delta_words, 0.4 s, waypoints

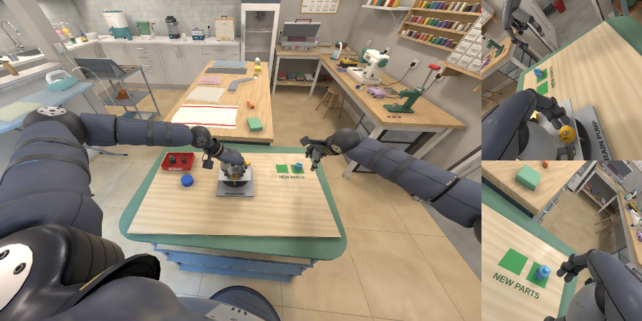R 294 484 465, 0 100 0, 12 0 99, 59, tips 14 9 124, 24 84 126, 6 83 125, -10 40 66, -21 39 59. L -27 511 417, 0 100 0, -98 0 -18, 28, tips 15 -25 124, 24 -68 125, 6 -69 125, -10 -40 66, -21 -39 60. Base. Head 22 46. Camera 647, 0 72 70, 100 0 0

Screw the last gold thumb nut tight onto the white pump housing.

R right 0 close 1t500500500i500500500m500501500r500500500l500500500 L right 1 down 3 near 1 ccw 19 tipright 1 close 1t500500499i500500500m500501500r500500500l500500500 B500500500
